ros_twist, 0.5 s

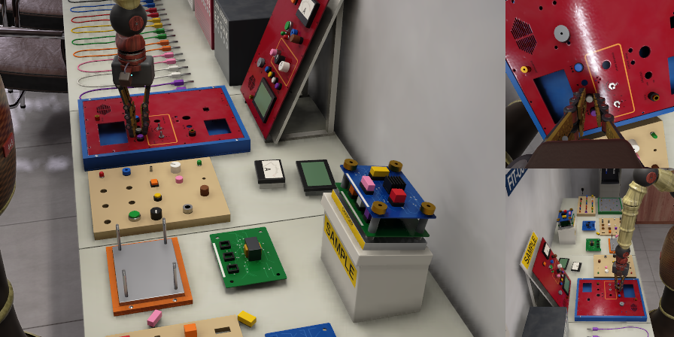R 427 258 875, 1 0 -100, 100 0 1, 15. Base. Camera 736 -1279 1744, -2 84 -54, 100 3 1

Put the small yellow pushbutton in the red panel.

twist: {linear: {x: 0.001, y: -0.002, z: 0.010}, angular: {x: 0.00, y: 0.00, z: 0.00}}
gripper: {position: 0.030}
cmd_vel: {linear: {x: 0.000, y: 0.000}, angular: {z: 0.000}}
